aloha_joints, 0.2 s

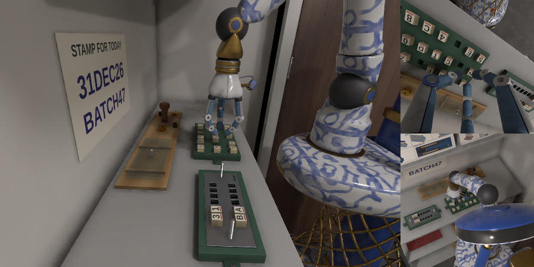R joints -22 10 -14 121 4 49 -86, 422 58 80, 1 1 -100, -1 100 1, 23, tips 0 -19 146, 17 10 147, -17 10 147. Torso joints 478. Base. Camera 492 611 307, -3 -91 -40, -100 0 5
[-0.378, 0.177, -0.249, 2.108, 0.075, 0.849, -1.495, 0.16, 0.000, -0.019, 0.146, 0.017, 0.010, 0.147, -0.017, 0.010, 0.147, 0.478, 0.000, 0.000, 0.000]

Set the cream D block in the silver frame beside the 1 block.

[-0.274, 0.184, -0.293, 2.106, 0.075, 0.854, -1.641, 0.16, 0.000, -0.019, 0.146, 0.017, 0.009, 0.147, -0.017, 0.010, 0.147, 0.478, 0.000, 0.000, 0.000]
